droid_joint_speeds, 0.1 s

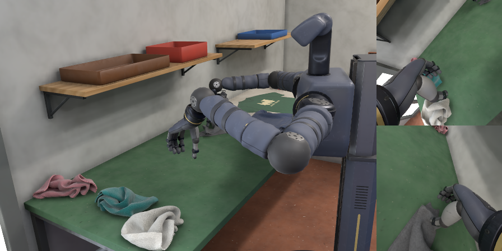R joints 71 68 -74 86 102 -55 -31, 574 -370 51, 0 0 -100, 74 68 0, 57, tips 15 11 124, 21 83 125, 4 83 125, -13 84 122, -28 86 109. L joints 101 80 -85 121 96 -66 7, 459 289 193, 0 0 -100, -82 58 0, 52, tips 15 -13 124, 21 -80 125, 4 -80 125, -13 -81 122, -27 -83 109. Torso joints 605. Base. Camera 149 1322 647, 27 -91 -32, -96 -26 -5

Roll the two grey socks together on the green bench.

[-0.06, 0.02, -0.07, 0.12, -0.20, 0.15, 0.33, 0.34, 0.000, 0.000, 0.000, 0.000, 0.000, 0.000, 0.000, 0.000, 0.000, 0.000, 0.000, 0.000, 0.000, 0.000, 0.000, 0.00, 0.00, 0.00, 0.00, 0.00, 0.00, -0.01, 0.46, 0.000, 0.000, 0.000, 0.000, 0.000, 0.000, 0.000, 0.000, 0.000, 0.000, 0.000, 0.000, 0.000, 0.000, 0.000, 0.000, 0.000, 0.000, 0.00]
